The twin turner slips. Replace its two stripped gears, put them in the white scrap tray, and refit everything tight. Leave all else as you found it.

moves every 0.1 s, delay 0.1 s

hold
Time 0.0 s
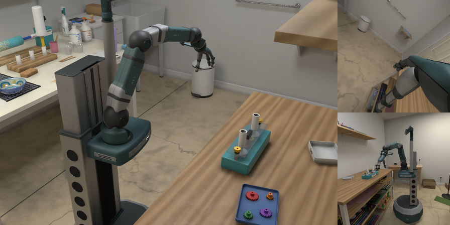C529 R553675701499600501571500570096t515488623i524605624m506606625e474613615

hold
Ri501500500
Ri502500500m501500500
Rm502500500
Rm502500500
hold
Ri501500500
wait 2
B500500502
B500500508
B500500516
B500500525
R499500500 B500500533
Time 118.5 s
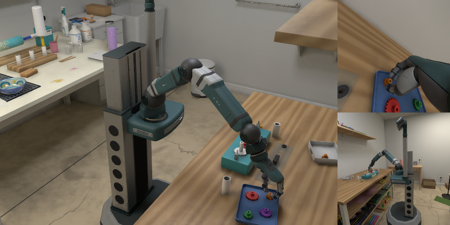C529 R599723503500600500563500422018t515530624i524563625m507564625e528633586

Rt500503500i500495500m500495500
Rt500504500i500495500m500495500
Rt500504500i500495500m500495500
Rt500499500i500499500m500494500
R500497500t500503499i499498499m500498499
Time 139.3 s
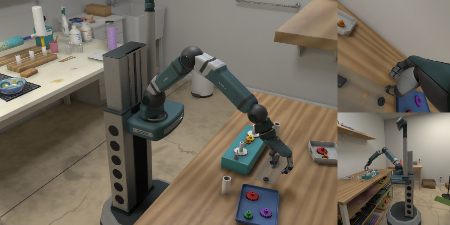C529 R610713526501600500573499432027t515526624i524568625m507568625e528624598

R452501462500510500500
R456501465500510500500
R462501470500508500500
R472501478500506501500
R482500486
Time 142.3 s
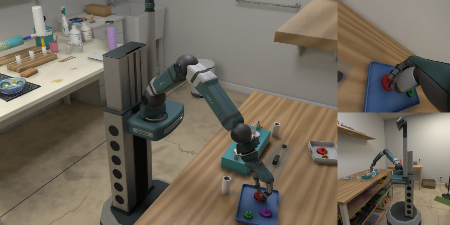C529 R590721502500600500559500419005t515537623i524557625m506558625e523630586

R500494500
R500487501
R499476507500499500500
R499468516500498500500
R499463529499497500500
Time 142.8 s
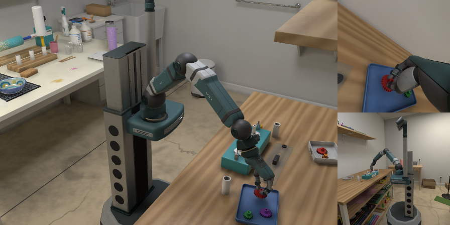C529 R590716503500600500559500419005t515536624i523556625m506558625e522627588

R498463540499496499500
R498468548500496499500
R498474552500495499500
R498478555500494499500
R498479556500493499500
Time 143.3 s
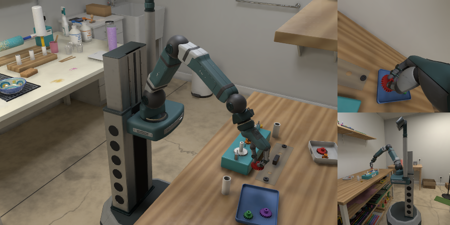C529 R589699523502600498565497424005t515536624i523556625m506558625e513614606

R498479557500493499500
R499481557500492499500
R499485556500492499500
R499492554500492499500
R499506547501493499500
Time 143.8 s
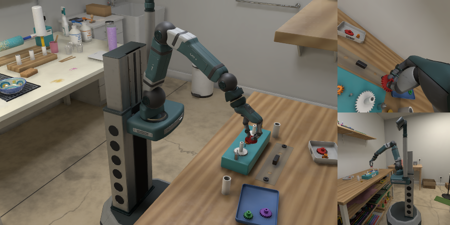C529 R587689552505600497574494433005t515536624i523556625m506558625e500605624

R500520538501494500500
R501531526501496500500
R502535515500497500500
R501529507
R501518503
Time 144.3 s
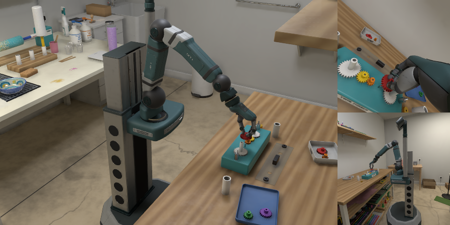C529 R587699569506600497580494440005t515536624i523556625m506558625e497604629

R500508501
hold
R500500500
hold
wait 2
R501501500501501500500
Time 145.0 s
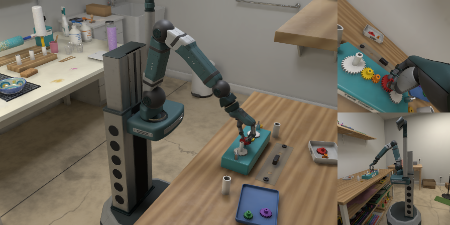C529 R587704569506600498580494441005t515536624i523556625m506558625e499605627

R501503500
R501505500501501499500
R500506500
R500506500
R500505500
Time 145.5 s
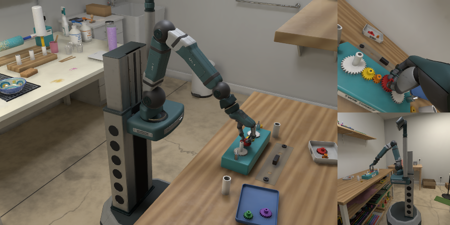C529 R587706569506600499579494439005t515536624i523556625m506558625e500605627

hold
hold
hold
R500503500
R500506500
R500507500
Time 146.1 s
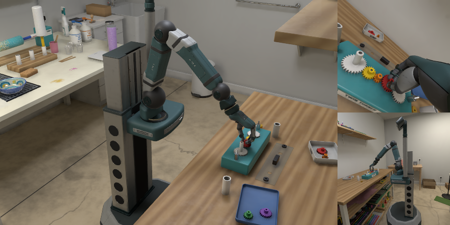C529 R587708569506600499579494439005t515536624i523556625m506558625e501605626

R500506500t500508498i499495498m500496498
R500504500t500503499i500498499m500499499
Rt500499500i500501500m500501500
Rt500497500i500504500m500503500
R500500500t501495500i500505500m500505500
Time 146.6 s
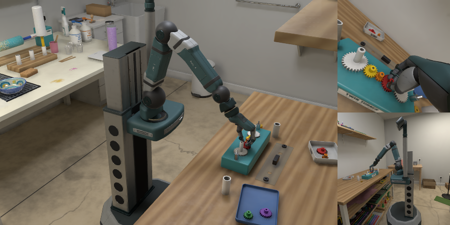C529 R587710569506600499579494439007t515535624i524556625m506559625e502606625

Rt501492500i500511500m500509500
Rt500494500i500508500m500507500
Ri500505500m500503500
Rt500499500
hold
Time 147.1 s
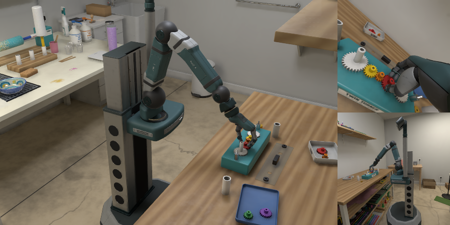C529 R588710569506600499579494439024t515527624i524567625m506567625e502606625

hold
R500494500
R501489500
R504486499
R511488496500499501500t500496500i500504500m500504500
R523496493500497502500
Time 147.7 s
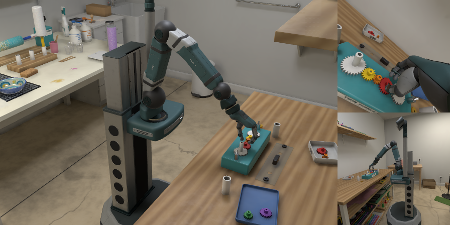C529 R589706569506600499579494440024t515527624i524567625m506566625e501605626

R536505489500496502500i500503500
R546513486500496502500m500501501
R550517485500495502500
R547517487500496502500
R541515489500496502500
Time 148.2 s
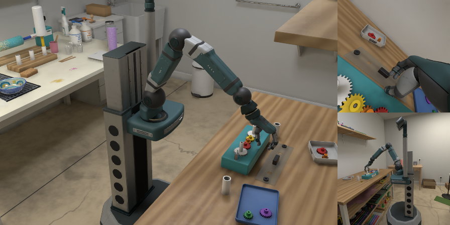C529 R609711562502600499584498446031t515524624i524570625m506570626e516611617

R528510492
R517506495500499500500
R508502498
hold
hold
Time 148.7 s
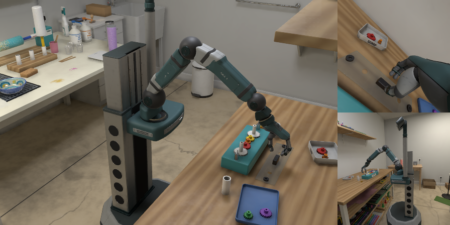C529 R620714559500600500586500448031t515524624i524570625m506570626e528618611

hold
R500505500
R501510500
R501517500
R500520500t500505500i500494500m500493500
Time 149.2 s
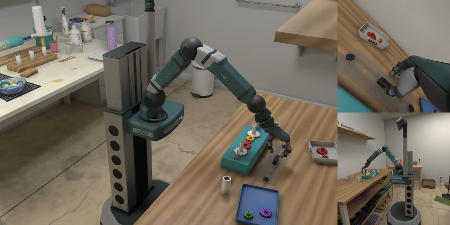C529 R621717559500600500586500448031t515524624i524570625m506570626e529619610

R500518500t500511500i500488500m500487500
R500513499t500511500i500488500
R500507500t500510500i500494500m500494499
R499503500t500499500i500499500
Rt501510497i499495498m500494497
